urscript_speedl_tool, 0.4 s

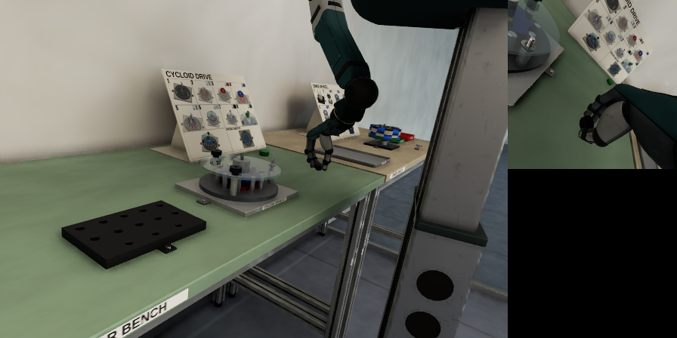R 209 231 943, 15 98 10, -58 0 81, 19, tips 15 26 124, 24 61 125, 6 60 125. Base. Camera 297, 3 27 96, 99 -12 0

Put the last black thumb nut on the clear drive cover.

speedl(in_tool([0.131, 0.009, -0.069, -0.12, 0.00, -0.66]), a=5)
rq_move(243)
set_thumb([0.000, 0.005, 0.000])
set_index([0.000, 0.000, 0.000])
set_middle([0.000, -0.003, -0.002])
set_base([0.000, 0.000, 0.000])
